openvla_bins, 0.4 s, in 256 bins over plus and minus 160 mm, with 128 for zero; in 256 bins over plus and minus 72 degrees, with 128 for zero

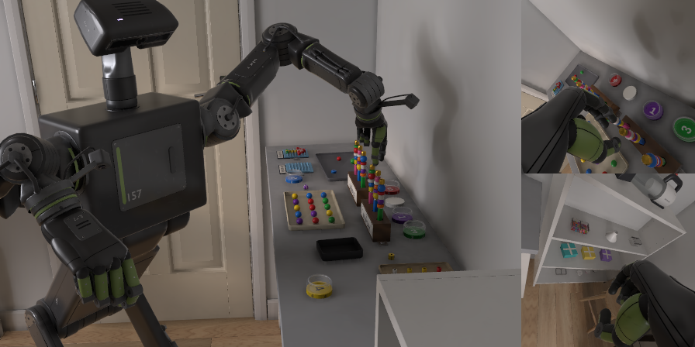R -202 178 779, 5 94 34, 82 16 -55, 13, tips 17 27 106, 18 67 107, 7 44 74, -10 40 66, -21 39 60. L 293 -40 1461, 4 94 34, -33 33 -88, 21, tips 15 -28 124, 24 -64 126, 6 -64 125, -10 -40 66, -21 -39 59. Base. Camera 660, -4 -94 -34

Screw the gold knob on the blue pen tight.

128 128 128 128 128 128 35 128 128 128 128 128 128 128 128 128 128 128 128 128 128 128 132 143 134 128 128 128 50 128 126 128 128 131 128 128 130 128 128 128 128 128 128 128 128 128 128
